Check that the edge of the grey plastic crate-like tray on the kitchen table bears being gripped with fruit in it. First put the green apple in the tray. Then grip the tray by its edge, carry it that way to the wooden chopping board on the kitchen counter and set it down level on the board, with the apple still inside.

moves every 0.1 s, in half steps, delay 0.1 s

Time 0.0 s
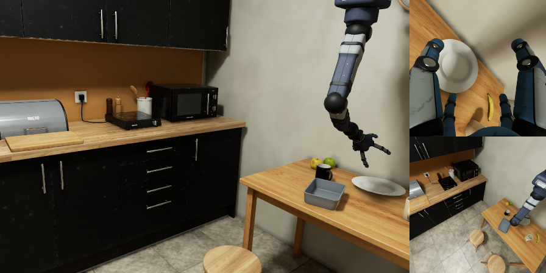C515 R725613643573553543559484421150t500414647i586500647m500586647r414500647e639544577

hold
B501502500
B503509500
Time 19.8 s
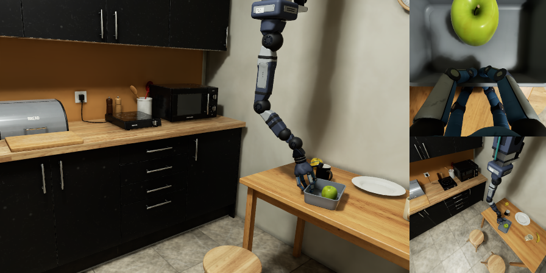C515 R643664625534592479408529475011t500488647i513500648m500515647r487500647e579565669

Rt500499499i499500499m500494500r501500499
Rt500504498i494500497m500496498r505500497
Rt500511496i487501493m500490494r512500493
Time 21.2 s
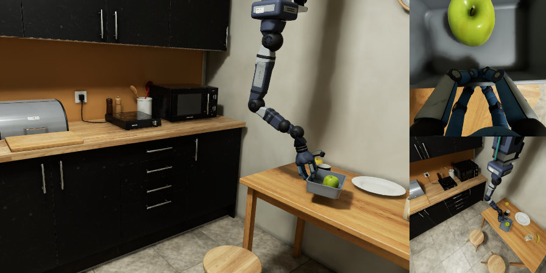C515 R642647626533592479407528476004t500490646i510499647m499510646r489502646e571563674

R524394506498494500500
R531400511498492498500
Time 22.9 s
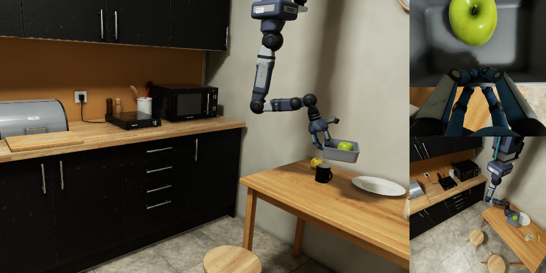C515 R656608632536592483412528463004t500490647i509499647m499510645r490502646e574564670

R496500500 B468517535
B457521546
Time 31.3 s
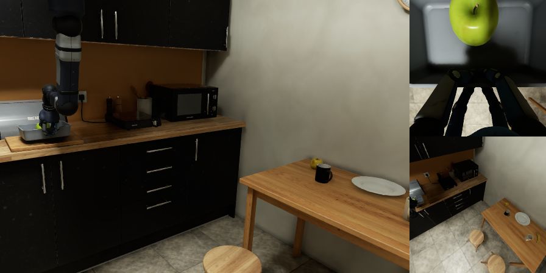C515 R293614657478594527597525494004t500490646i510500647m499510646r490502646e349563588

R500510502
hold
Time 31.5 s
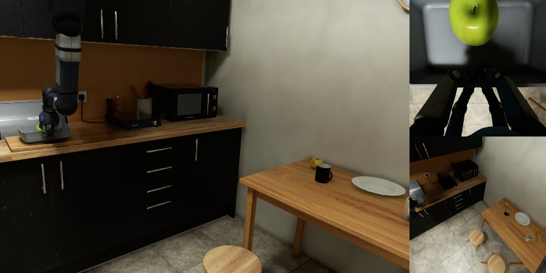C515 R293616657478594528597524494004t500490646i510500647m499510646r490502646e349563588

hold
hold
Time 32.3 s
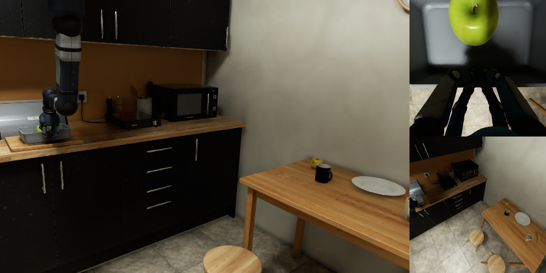C515 R293618658478593528597525494004t500490646i510500647m499510646r490502646e349563588

R500508500
R500510500
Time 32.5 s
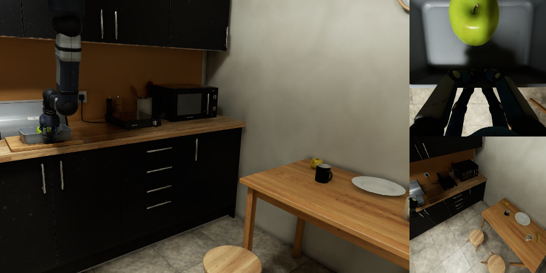C515 R293619658478593527597525494004t500490646i510500647m499511646r490502646e349563588

R500498500
hold
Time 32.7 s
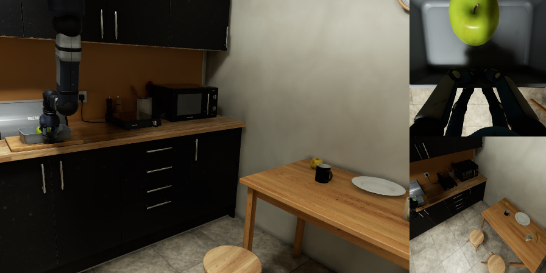C515 R293619658477593528597525494004t500490646i510500647m499510646r490502646e349563588

hold
hold
hold
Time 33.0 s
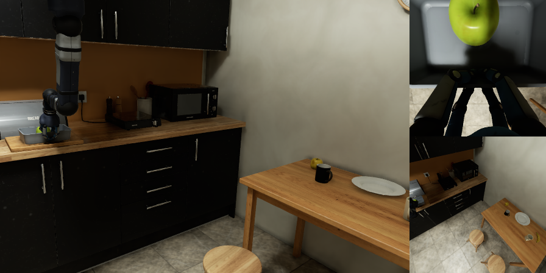C515 R293619658477593527597525494004t500490646i509500647m499511646r490502646e349563588

hold
R500500500500500500500t499512493i480504487m506487492r515493491
Rt500505498i492503496m503495498r506497497
Rt500499500i501500500m500501500r499500500
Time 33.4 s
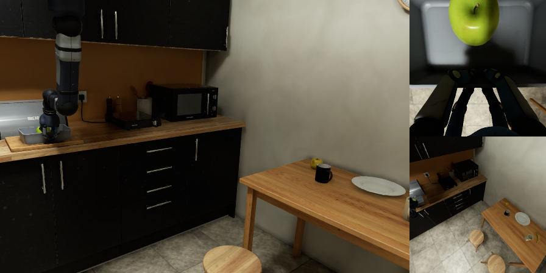C515 R293619658478594527597525494004t500490646i509500647m499511646r490502646e349563589

hold
Rt500499500i501500500m500501500r499500500
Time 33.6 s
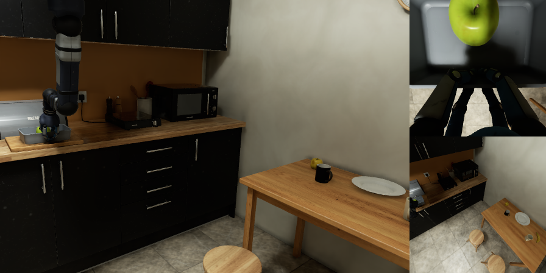C515 R293619658478594527597525494007t500489647i511500647m499512646r489502646e349563589

Rt500499500i501501500m500501500r499500500
Rt500497500i503501500m500503500r497500500
Rt500493499i508501499m501507500r494499500
Rt500489499i513501499m501510500r491499500
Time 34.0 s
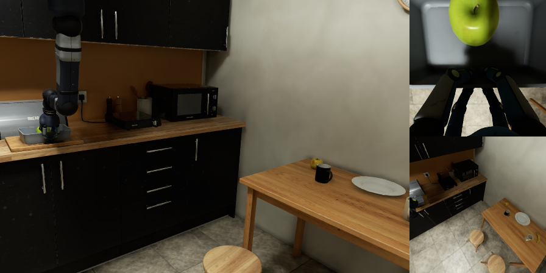C515 R293619658477593527597525494009t500488647i512500647m499513646r487502646e349563588

Rt500489500m501511501r489498500
Rt500493500i507500500r492499500
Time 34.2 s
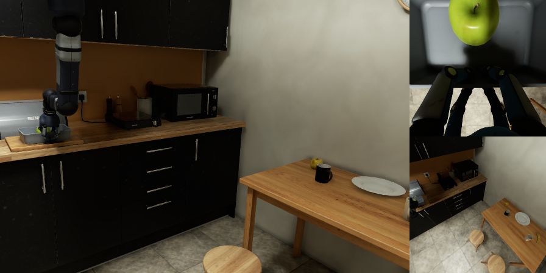C515 R293619658478594527597525494020t500482646i517500646m499518646r483501646e349563588

Rm500503500
R500498500m500501500
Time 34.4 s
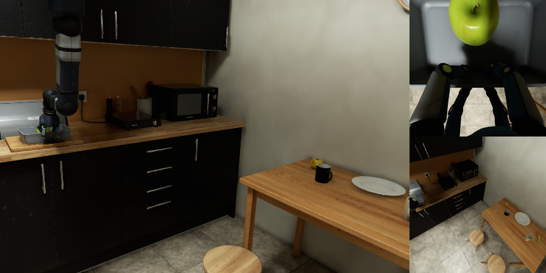C515 R293619658477593527597525494032t500476646i524500646m500524647r477500646e349563588

R500486500
R502472500
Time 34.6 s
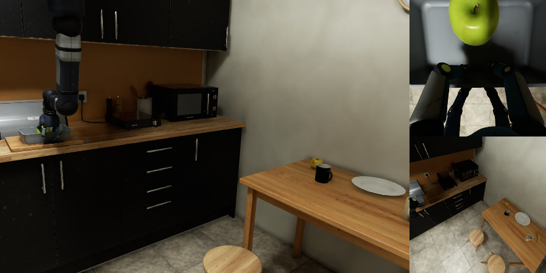C515 R293619658478594527597525494033t500475646i524500646m500524646r476500646e349563588

R502454498502500502500
R506440495
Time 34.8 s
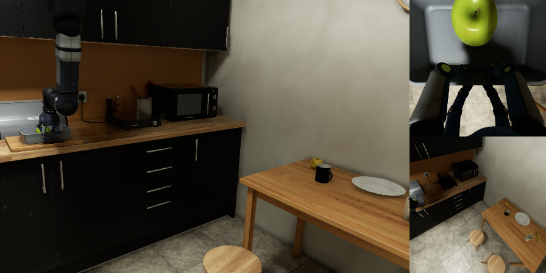C515 R293616658477593527597525494033t500475646i524500646m500524646r475500646e349563588

R520434476
R534434457502500502500
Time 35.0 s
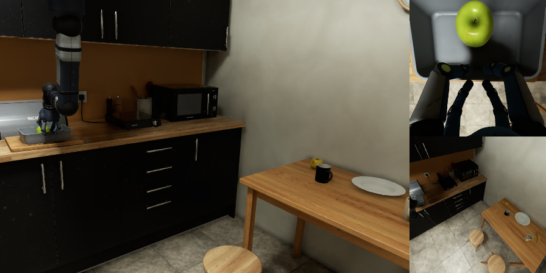C515 R294610657477593529596526494033t500475646i524500646m500524646r475500646e350563588

R547446440
R554458436502502500500
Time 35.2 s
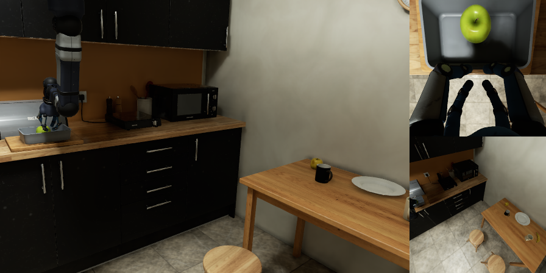C515 R297602652476593529596527494033t500475646i524500646m500524646r475500646e352564584

R551470440
R545476448500500500500
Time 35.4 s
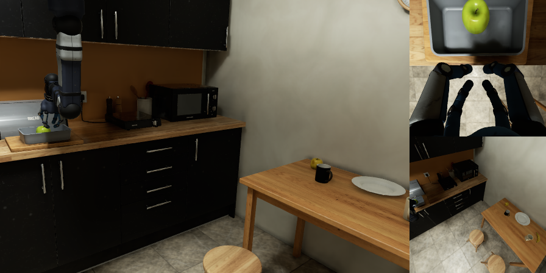C515 R303597646476592530596527494033t500475646i524500646m500524646r475500646e357565579

R531482461
R522488474500500500500
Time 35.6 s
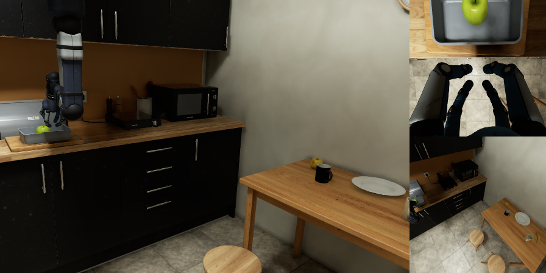C515 R308594640476592531596528494033t500475646i524500646m500524646r475500646e361565574

R511494487
hold
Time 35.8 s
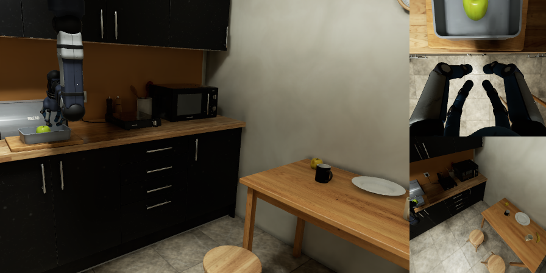C515 R310593637475592531596528494033t500475646i524500646m500524646r475500646e363565571

hold
R500500500
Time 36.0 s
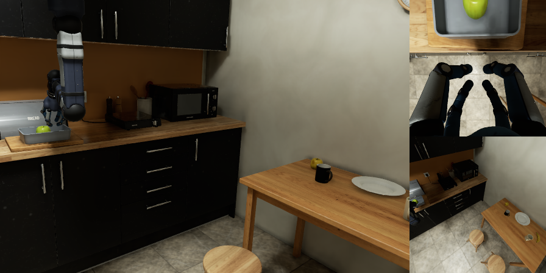C515 R310593636475592531596528494033t500475646i524500646m500524646r475500646e364565570

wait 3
R500500498
hold
hold
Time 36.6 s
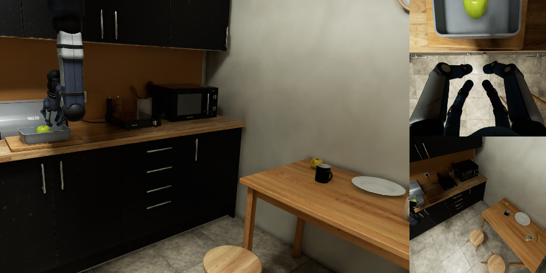C515 R310593636476592531596528494033t500475646i524500646m500524646r475500646e364565570

hold
hold
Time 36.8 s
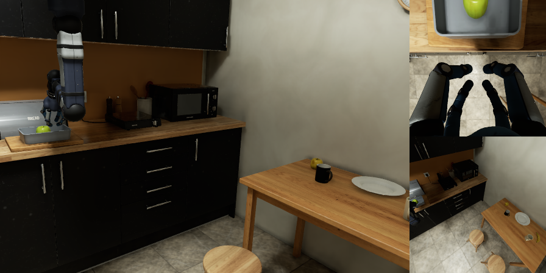C515 R310593636476592531596528494033t500475646i524500646m500524646r475500646e364565570

hold
hold
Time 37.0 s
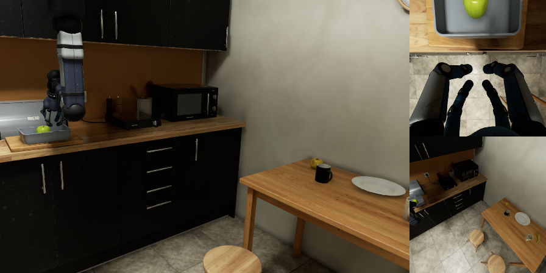C515 R310593636476592531596528494033t500475646i524500646m500524646r475500646e364565570

hold
hold
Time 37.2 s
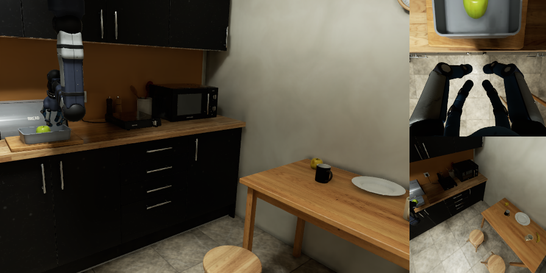C515 R310593636476592531596528494033t500475646i524500646m500524646r475500646e364565570

hold
hold
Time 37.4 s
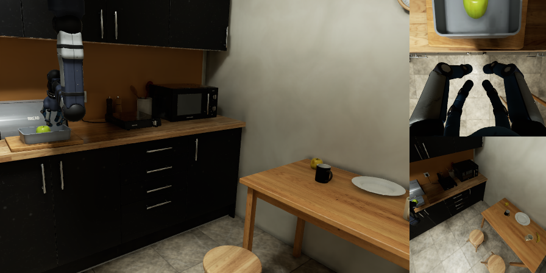C515 R310593636476592531596528494033t500475646i524500646m500524646r475500646e364565570

done
